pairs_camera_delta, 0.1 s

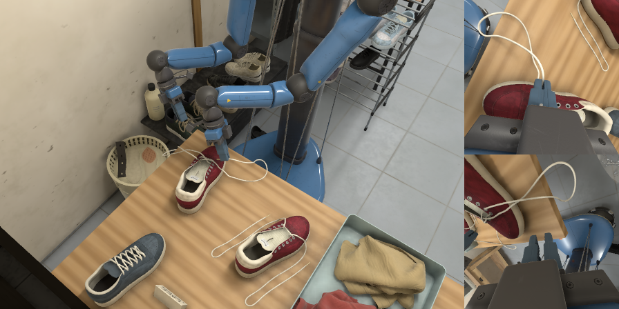R -187 -140 1497, 32 83 45, -51 -25 82, 12. L -26 7 1381, 24 84 49, -31 54 -78, 3. Base. Camera 2039, 2 -59 -81

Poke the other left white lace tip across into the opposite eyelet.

R: position x=+0 y=+0 z=+0 rotation rx=+0.2 ry=-0.1 rz=+0.2 | L: position x=-11 y=+8 z=+4 rotation rx=-5.0 ry=-2.4 rz=-4.3 grip=-3 | base forward=+0 left=+0 turn_left=+0.0
